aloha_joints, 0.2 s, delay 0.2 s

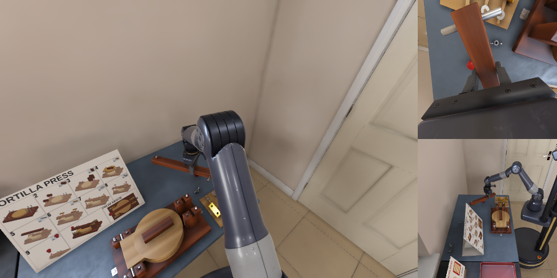R joints -7 49 69 0 61 -50, 593 65 931, 0 -1 -100, -84 54 0, 39. Torso joints 527. Base. Camera 26 133 1566, 76 -20 -61, -25 -97 0
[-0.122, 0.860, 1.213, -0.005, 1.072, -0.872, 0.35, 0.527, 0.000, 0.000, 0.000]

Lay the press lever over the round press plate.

[-0.251, 0.663, 1.464, 0.010, 1.020, -1.110, 0.24, 0.527, 0.000, 0.000, 0.000]
